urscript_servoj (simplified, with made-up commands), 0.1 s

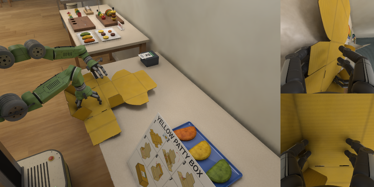R joints -22 -17 77 39 32 -109 56, 518 -34 823, 18 1 -98, 98 1 18, 100, tips 18 -58 147, 18 58 147, -18 58 146, -18 -56 147. L joints 19 26 47 1 90 -93 95, 666 166 853, 34 -79 -50, 2 -53 85, 60, tips 18 38 147, 18 -38 146, -18 -37 147, -18 38 147. Torso joints 680. Base. Camera 428 -913 1618, 33 69 -65, 90 -44 0
right: servoj([-0.3874, -0.2938, 1.3512, 0.6855, 0.5558, -1.9030, 0.9830])
right: rq_move(53)
right: set_thumb([0.018, -0.058, 0.147])
right: set_index([0.018, 0.058, 0.147])
right: set_middle([-0.018, 0.058, 0.146])
right: set_ring([-0.018, -0.056, 0.147])
left: servoj([0.3229, 0.4568, 0.8129, 0.0204, 1.5631, -1.6318, 1.6593])
left: rq_move(133)
left: set_thumb([0.018, 0.038, 0.147])
left: set_index([0.018, -0.038, 0.146])
left: set_middle([-0.018, -0.037, 0.147])
left: set_ring([-0.018, 0.038, 0.147])
set_torso([0.680])
set_base([0.000, 0.000, 0.0000])

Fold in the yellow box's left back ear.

right: servoj([-0.3568, -0.1481, 1.2956, 0.5412, 0.6449, -1.9731, 0.9939])
right: rq_move(54)
right: set_ring([-0.018, -0.057, 0.148])
left: servoj([0.3223, 0.4710, 0.7934, 0.0201, 1.5672, -1.6356, 1.6580])
